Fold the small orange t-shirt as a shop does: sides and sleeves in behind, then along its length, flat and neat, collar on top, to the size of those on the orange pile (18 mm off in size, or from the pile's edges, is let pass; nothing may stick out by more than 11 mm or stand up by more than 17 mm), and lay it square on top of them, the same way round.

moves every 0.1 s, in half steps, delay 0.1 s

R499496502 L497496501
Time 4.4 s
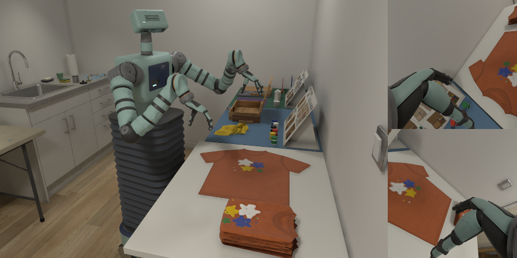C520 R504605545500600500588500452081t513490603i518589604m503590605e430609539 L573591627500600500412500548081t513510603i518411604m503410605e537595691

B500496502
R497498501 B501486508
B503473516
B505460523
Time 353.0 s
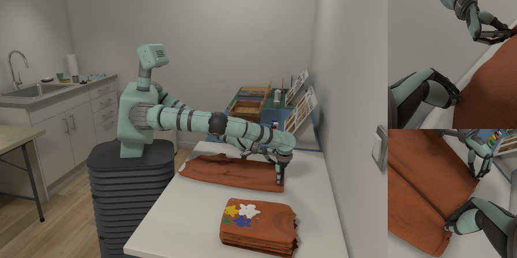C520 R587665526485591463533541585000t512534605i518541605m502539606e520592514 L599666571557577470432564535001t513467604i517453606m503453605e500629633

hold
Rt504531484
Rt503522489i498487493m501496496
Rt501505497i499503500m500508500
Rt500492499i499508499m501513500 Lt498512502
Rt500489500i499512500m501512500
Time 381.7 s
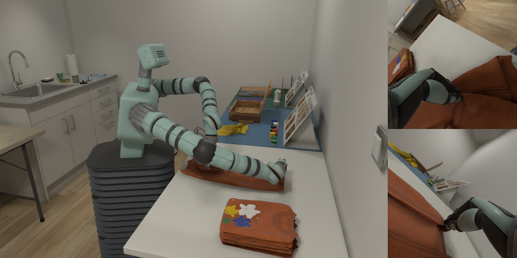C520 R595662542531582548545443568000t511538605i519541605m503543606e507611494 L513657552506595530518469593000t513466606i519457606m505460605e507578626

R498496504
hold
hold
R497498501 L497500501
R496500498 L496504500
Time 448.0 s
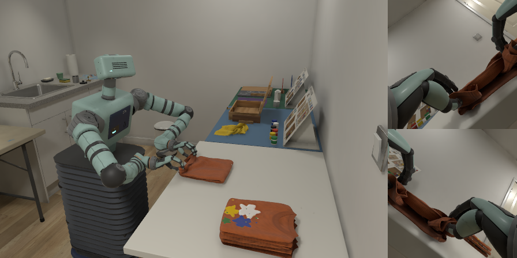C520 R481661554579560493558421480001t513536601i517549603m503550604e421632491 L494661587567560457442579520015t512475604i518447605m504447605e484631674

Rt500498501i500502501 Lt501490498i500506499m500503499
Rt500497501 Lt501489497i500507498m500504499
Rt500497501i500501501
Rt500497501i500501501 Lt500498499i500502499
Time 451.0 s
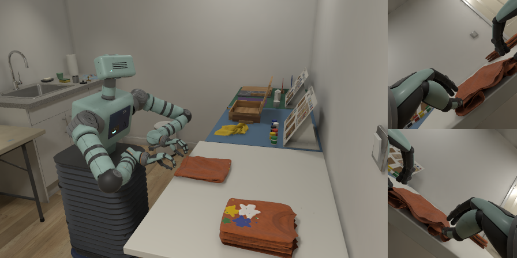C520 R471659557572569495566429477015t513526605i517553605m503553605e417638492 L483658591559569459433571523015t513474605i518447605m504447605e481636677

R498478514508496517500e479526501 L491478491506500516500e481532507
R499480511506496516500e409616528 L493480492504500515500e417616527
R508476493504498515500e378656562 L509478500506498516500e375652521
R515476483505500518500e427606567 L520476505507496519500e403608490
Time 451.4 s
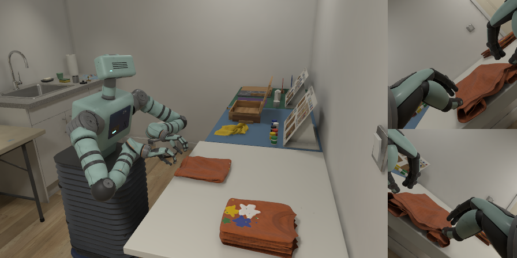C520 R471654559562579500576440475015t513526605i517553605m503553605e409648493 L482654590550578463424560526015t513474605i518447605m504447605e473647679

R526478483507500523500e495542548 L529478498508496521500e455552464
R539482487508500526500e535506530 L538482489509498524500e492520450
R545486488510500527500e547492522 L543486485510498527500e511504448
R545486488510500527500e549486518 L543486485510498527500
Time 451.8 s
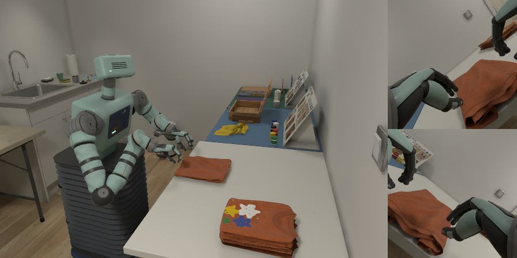C520 R477651556546589505586457473015t513526605i517553605m503553605e403662505 L489651589535588469414543528015t513474605i518447605m504447605e461663673

R540490490509500524500 L540490486508500526500
R537496491509500524500 L537496487508500526500
R536502490509500524500 L535502487507500523500
R535506492507500523500 L535506487507500523500
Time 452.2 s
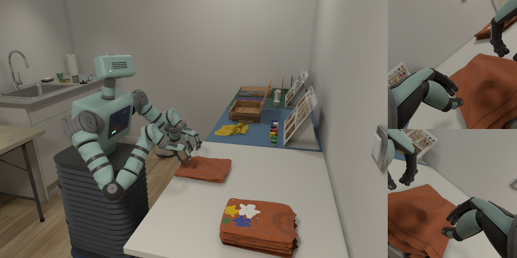C520 R486650553527596512593477471015t513526605i517553605m503553605e413659509 L498650586516596475407523529015t513474605i518447605m504447605e465661663

R535512492508500521500 L534512489508500521500
R533514491507500519500 L531514490507500519500
R520508494503500512500 L520508494503498512500
R505500498 L507500499
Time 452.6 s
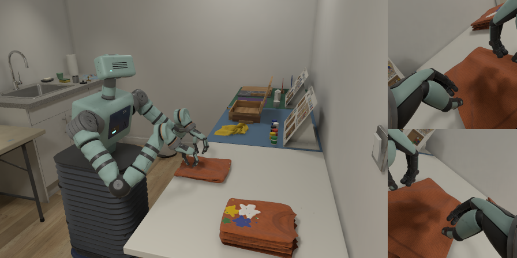C520 R494654552511598516595494470015t513526605i517553605m503553605e420655511 L505654584500598480405506530015t513474605i518447605m504447605e468658657

R498498499500500500500 L497498501500500500500
R497496501
hold
R497504501 L500504500
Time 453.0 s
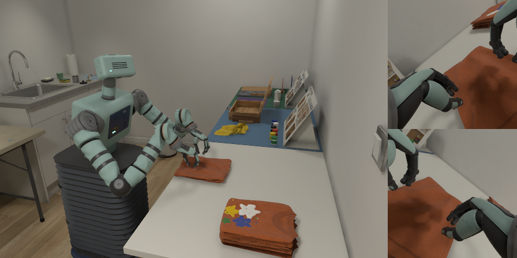C520 R494654552510598517595495470015t513526605i517553605m503553605e421655511 L505654584499598480405505530015t513474605i518447605m504447605e468657657

R497514501499500502500 L500514500503500499500
R499520502497500501500 L498518499
R499522502497500501500 L498520499502500501500
R498522499 L497522501504500502500
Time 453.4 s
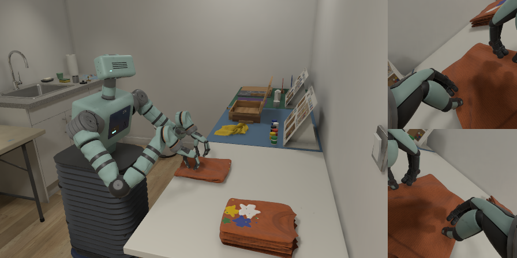C520 R494658552510598515595495470015t513526605i517553605m503553605e419656511 L506658583499598481405505530015t513474605i518447605m504447605e468658658

R498522499499500502500 L497524501504500500500
R497520501497500501500 L498522499
R497518501497500501500 L498518499
R499510502 L497510501502500501500
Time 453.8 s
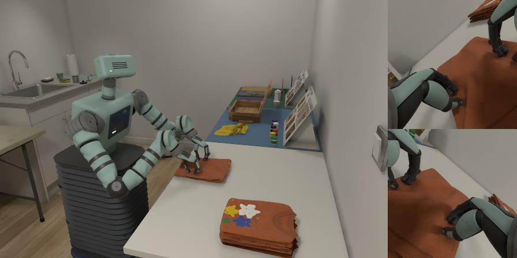C520 R494663551509599514595496470015t513526605i517553605m503553605e417658511 L506663583499599484405504530015t513474605i518447605m504447605e466660659

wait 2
Rm500500501 Lt500501500
hold
R497500501 L498498499
L498500499
R499502502 Lm499499500
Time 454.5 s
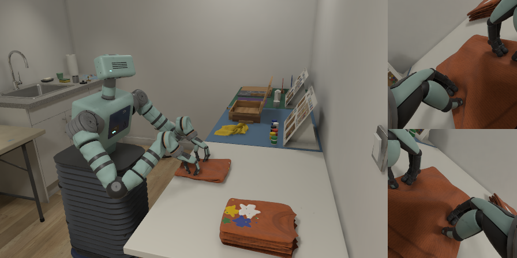C520 R494664552508599514595496470015t513526605i517553605m503553605e417658511 L505664583498599485405503530015t513474604i518446605m504447605e466660659

hold
L497500501t500501500
hold
L500500500
R499502502 Lt500502500m501500500
Rm500501500 L497500501
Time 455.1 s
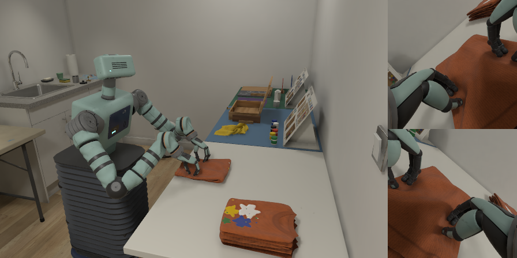C520 R494665552508599514595496470014t513526605i517553605m503553605e417658512 L505665583499599485405503530015t513474604i518446605m503447605e466660659

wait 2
L500500500
Ri501500500
Li500501500m500500501
Lt500501501
hold
Rm500502501
L497502501
Ri500501501
R495502502 L493502501m499499500
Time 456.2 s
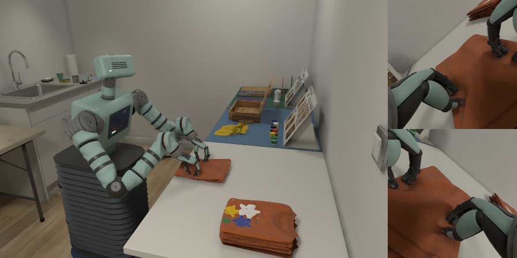C520 R494665552508599514595496470015t513526605i518553605m503553605e417658511 L505665583499599485405503530014t513474605i518447605m504447605e466660659

R489502504 L490502502
R489500506t500499500i499500500 L488502503t500503500
R487500505t500498500 L485502504t500503501
R487502505i499500499 L484502506
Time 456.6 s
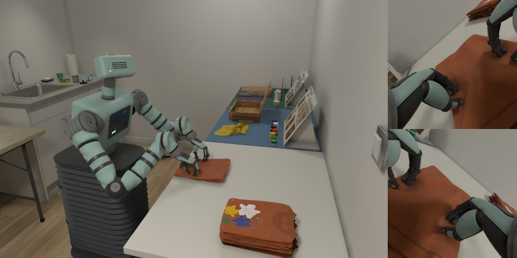C520 R493665552509599514595496470015t513527604i518554606m503555605e416659512 L504665584499599484405503530014t513473604i518447605m503446605e465661659

R487502505t500497500i500500499m501499500 L482502505t500504501
R487500505 L483502503i500500501
R487500505i500499500 L485502504500500500500m501501501
R487502505m500499500 L485502504
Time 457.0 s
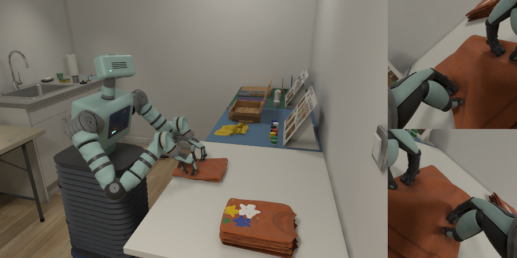C520 R490665553509599514595496470015t513526604i517554605m504554605e415660512 L501665584499599484405504530014t513473605i518447605m503446605e463662660

R489502504t500498501m499499500 L488502503t499505501
Li500500499
R496500503m499498500 L496502500
Rt499497501i501500500
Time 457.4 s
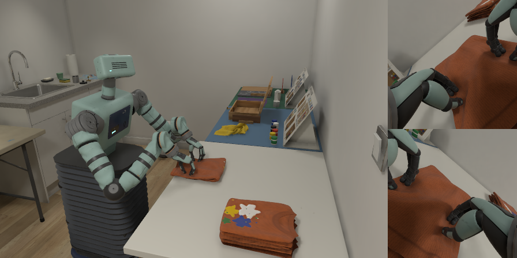C520 R489665553509599514595496470015t513526604i517553605m504554605e414660512 L499665585499599484405504530014t513474605i518448605m504447606e462663660

hold
hold
Ri500501500 Lt498505500m499500500
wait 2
Rm500500501
Rt500498501 Lm500499500
Lt499503501
R495502502 L495502502
R490502502t500498500m500501500 L490502502
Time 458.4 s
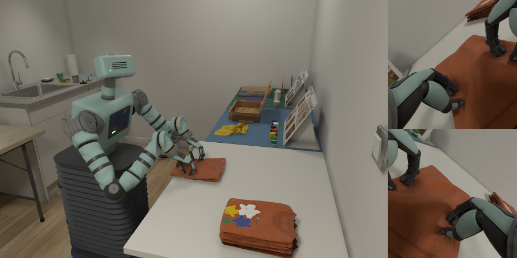C520 R489665553509599514595496470015t513525605i518553605m503553606e414660512 L499665585499599484405504530015t513475604i518447605m503447605e462663660

R488502503 L486502502i500499501
R488502503 L485502504
R487500505 L483502503
R487500505 L483502503
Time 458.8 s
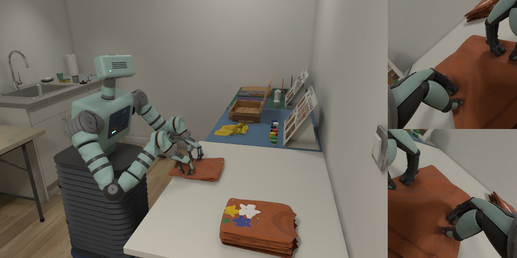C520 R487665554509599514595496470015t513526604i518553605m503553605e413661512 L497665586499599484405504530015t513474604i518447606m503447605e461664660

R487502505t499498500 L482502505m501500501
R487502505 L484502506
R487500505m501500499 L485502504i500500499
R489500504 L486502502
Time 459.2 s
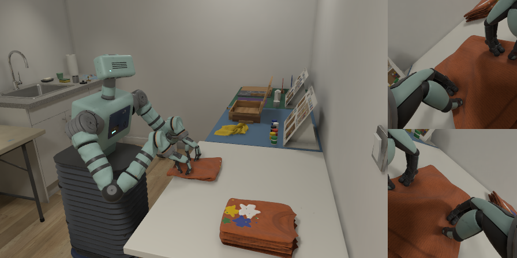C520 R484665554509599514595496470015t512526604i518553605m503554605e412662512 L494665587499599484405504530015t513474604i518447606m504447606e459665660

R492502503
R495500502
R497494501t500497501m500499501 L496496500
R499486502m499499501 L496488500m499500500
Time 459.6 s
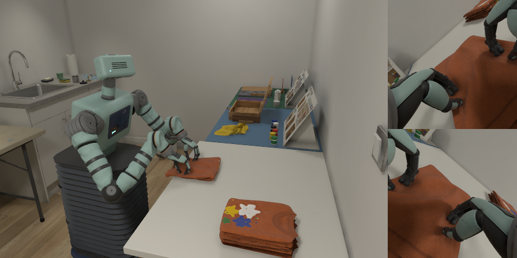C520 R483665555508599514595496470015t512526604i518553605m504554604e411663513 L493665587499599484405504530015t513474604i518447605m504447606e459666660

R499474502 L497476501
R497464501 L497466501
R492460503t500501500 L495460502t500499500
R489460504t500502500 L490458502t501497500e508494473
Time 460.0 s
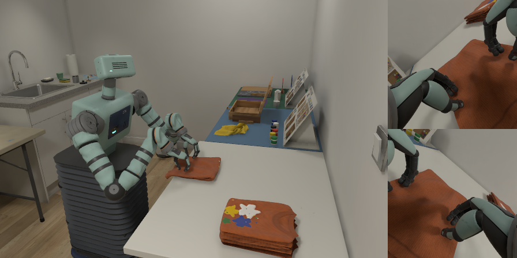C520 R483659555508599514595496470017t512523605i518553605m503553605e413662514 L492660587499599484405503530018t512478605i518447605m503447606e459666657

R492470503 L490470502
hold
hold
hold
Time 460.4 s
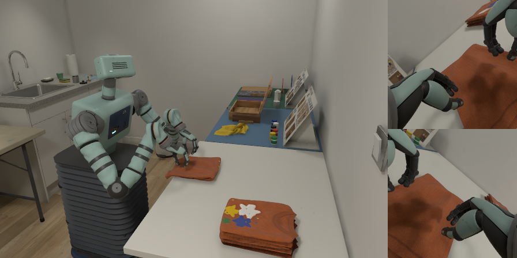C520 R482655555508599514595496470015t512525605i518553605m503553605e416661516 L491655587499599484405503530015t513475605i518447605m503447606e460665653

L499496502
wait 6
B497499501
B487496505
B472492510
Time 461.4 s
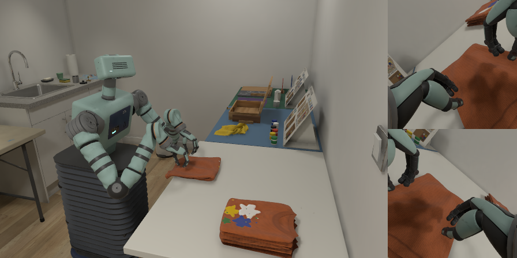C520 R482655555508599514596496471015t512525605i518553605m503553605e416661516 L491656587498599484405503530015t513475605i518447605m503447606e459665653

B460489515
B454487517
B456488516
B465490513
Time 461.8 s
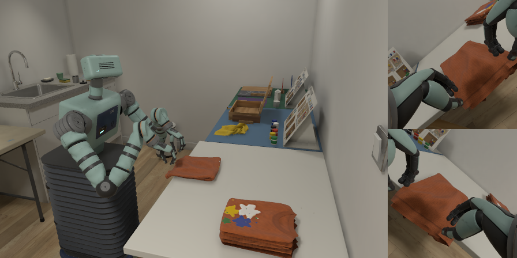C520 R464654562508599514597496475015t512525605i518553605m503553605e403661518 L472655594500599484403504525015t513475605i518447605m503447606e441665657

B480494507
hold
hold
L504500502
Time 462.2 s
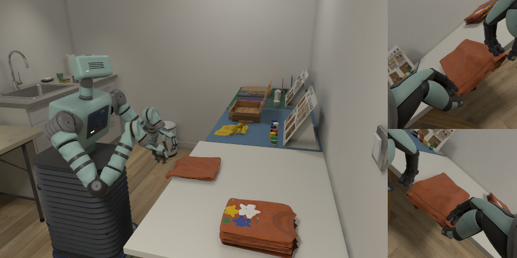C520 R458655563507599515597496477015t512525605i518553605m503553605e395661519 L465655596500599485403504524015t513475605i518447605m503447606e430665660

hold
hold
hold
hold
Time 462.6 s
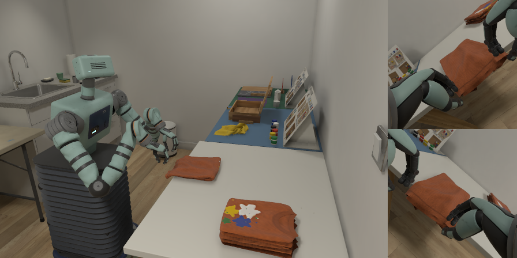C520 R458655563508599514597496477015t512525605i518553605m503553605e395661520 L465655596500599484403504524015t513475605i518447605m503447606e430665659

hold
hold
hold
R490498502498500490500t500495499i500505500m500505500 L493498501496500489500t500505500i500495501m500495500
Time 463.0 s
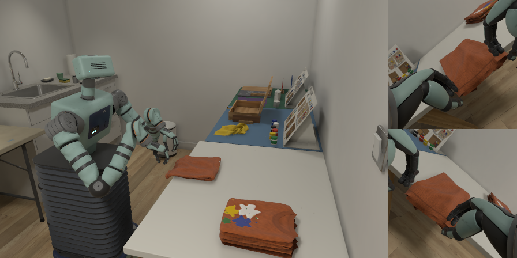C520 R458655563507599514597496477015t512525605i518553605m503553605e395661520 L466655596500599484403503524015t513475605i518447605m503447606e430665659

R486502502497502479500t500490499i500510500m500511500 L488500501492502479500t500510500i500489501m500489500
R484502501495502473500t500489500i500511500m500512500 L486502502491502476500t500511499i500489500m500489499
R484504501495500473500m500508500 L488504503491502476500m500493500
R484506501495500473500 L489506504490502473500
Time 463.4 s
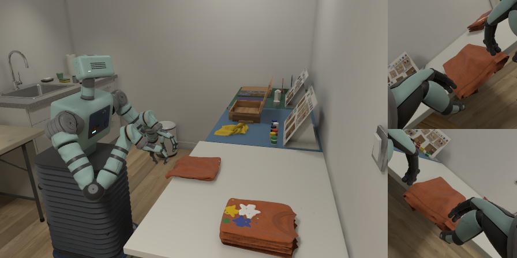C520 R456656563523597511595480476035t512516605i518563605m503564605e390663516 L464656596514597479405519524035t513484605i518437605m503437605e429665667

R484508501493502472500 L488510503491502472500t500502500
R484510501494502471500 L488510501489502471500
R487512500493500468500 L490512502489502471500
R489514499493500468500e467488462 L492512503490502469500e500484551
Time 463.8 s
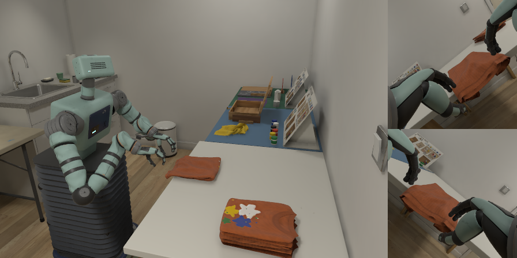C520 R454658563544590507588459477039t512514605i518565605m503566605e382664509 L463658596535590472412541523039t512487604i518435605m503435606e428664678

R490514498493502468500e471490467 L493514501488502468500e501484545
R492516498493502468500 L496516500488502468500
R494518499493500468500 L496516500490500469500
R495518497492500470500 L496518500492500470500
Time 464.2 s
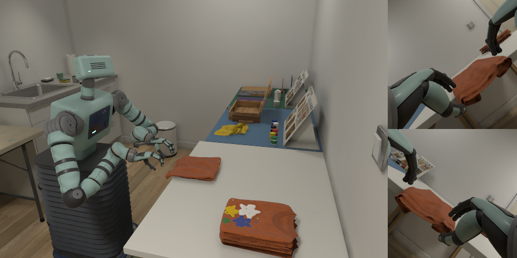C520 R453662563564577502575437479039t512513605i518565605m503566605e375662503 L462662596555576465425563520039t512487604i518435605m503435606e427662688

R495518497491500472500 L496520500491500472500
R496520498491500472500 L497520501491500472500
R498520499493500472500e491498496 L497520501493500472500e497498507
R498520499492500474500e496498498 L497520501492500474500
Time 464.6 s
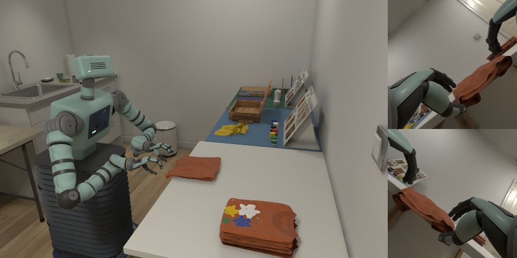C520 R453667562579561498560421483039t512513605i518565605m503566605e370662501 L462666596570560461441579516039t512487604i518435605m503435606e424662691

R496518498493500477500 L497518501493500477500
R497510501496500485500 L496510500496500485500
hold
L500498500500500500500
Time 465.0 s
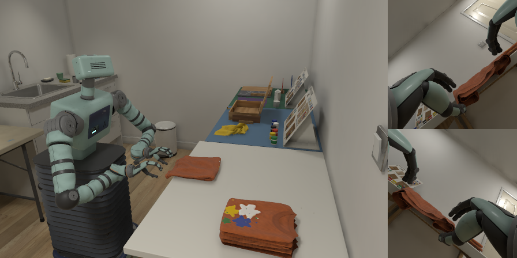C520 R453670562587549496548413487039t512513605i518565605m503566605e369663501 L462670596577549459452587513039t512487604i518435605m503435606e422663691

R498496499
Rt500498500i500502500m500502500 Lt500502500i500497500m500497500
R501498498498500495500t500493500i500507500m500506500 L502500501498500495500t500508500i500492500m500491500
R506500496497500488500m500506500 L505506498496500489500
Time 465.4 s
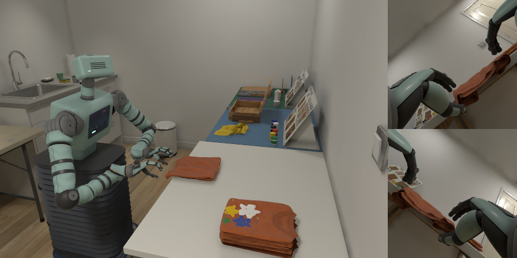C520 R453670562587548496547413487041t512513605i518566605m503567605e369662501 L462670596577548459453587513042t512488604i518433605m503433606e423663691

R509502495496500485500 L506508496495500487500
R509502495496500485500 L508508497496500485500
R509500495496500485500 L508508497496500485500
R511500496494500484500 L509506495496500485500
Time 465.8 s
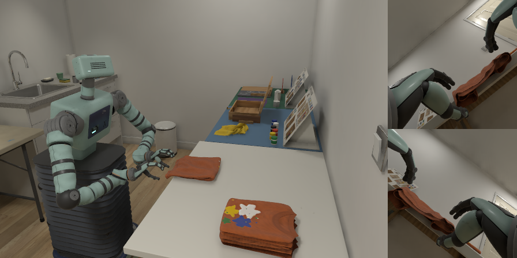C520 R455670561592538494538408489052t512507605i518572605m503572605e369663501 L464672595582538458462592510055t512495604i518427605m503426606e422664690

R511500494494500484500 L511504494494500484500
R513498495496500485500 L513502495496500485500
R514498493498500490500 L513500495499500488500
R514498493498500495500 L515498496499500493500
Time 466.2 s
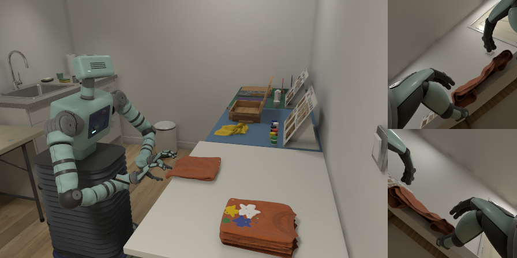C520 R458670560596527493527404493053t512507605i518572605m503572605e371663503 L467673594586528457473596507055t512495604i518427605m503426606e423664687

R516498494498500495500 L515496496498500495500
R516496494498500495500 L515496496
R515496496500500496500 L517498497499500497500
R515496496499500497500e518494500 L515498496498500495500e516494490
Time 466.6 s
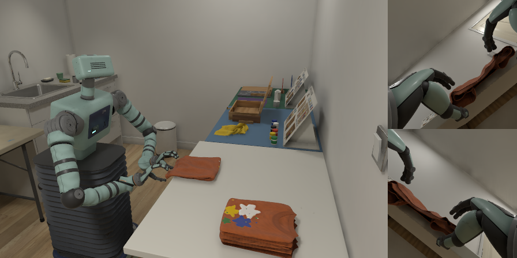C520 R462670558597524493523403494053t512507605i518572605m503572605e373663503 L470673593587524457476597507055t512495604i518427605m503426606e424664685

R515496496497500496500 L515498496e514494489
R515496496 L513498495499500497500
R508496497501500498500 L507496499
R500496500
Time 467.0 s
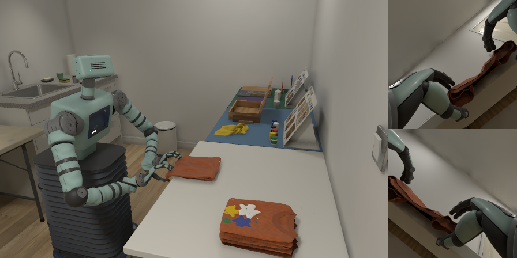C520 R466670557597521493521402495053t512507605i518572605m503572605e377662504 L474673592588521456479598506055t512495604i518427605m503426606e427663683

hold
hold
R499494502t501502500i500497500m500497500 L498494499t500496500i500503500m501503500
R499492502t501504500i500495500m500495500 L498488499t500494500i500506500m501505500
R498490499i500495500m500495500 L497486501m500505500
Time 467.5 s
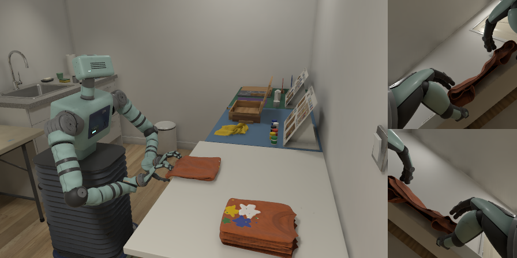C520 R466670557598521493521402494052t512507605i518572605m503571605e377662504 L475673592588521456479598506054t512494604i518427605m503427606e427663683

R498488499t500504500i500495500m500495500 L499486502t500495500i500505500m500505500
R497488501t500504500i500495500m500495500 L499486502t500496500i500505500m500505500
R499490502498500499500t500504500i500495500m500495500 L497484501t500496500i500505500m500505500
R499490502t500504500i500495500m500495500 L497484501t500496500i500505500m500506500
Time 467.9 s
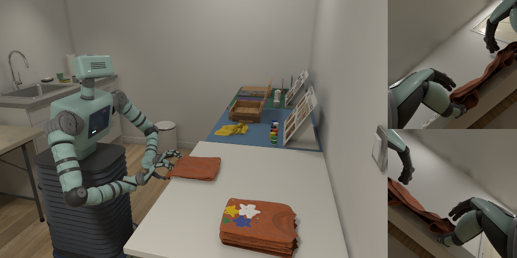C520 R466668557598521493521402494041t513512605i518565605m503565605e377661503 L475670592587521456479598506041t513488604i518434605m504433606e427663684

R497488501t500504500i500495500m500495500 L500484500t500496500i500505500m500506500
R497488501t500505500i500495500m500494500 L498484499t500496500i500505500m500506500
R499490502t500505500i500495500m500494500 L497486501t500496500i500505500m500506500
R500490500t500505500i500495500m500494500 L499486502t500496500i500505500m500506500
